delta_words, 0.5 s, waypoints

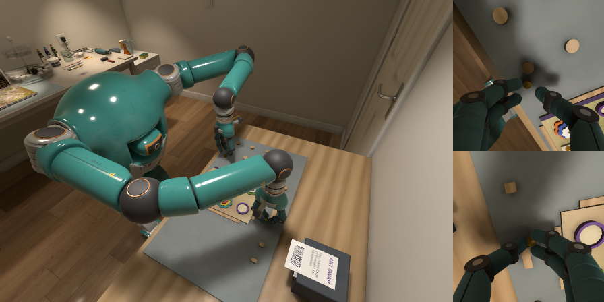R 108 601 351, 1 100 -1, -82 1 58, 3, tips 0 -10 145, 12 11 147, -12 10 146. L -22 593 657, -1 100 0, 54 0 -84, 16, tips 0 17 146, 12 -16 147, -12 -16 147. Base. Camera 641, -2 67 74, 100 3 0

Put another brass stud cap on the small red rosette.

R left 71 up 19 away 43 tipaway 0 close 3t500502499i500497499m500498499 L right 0 open 1t500500500i500500500m500500500 B499500500
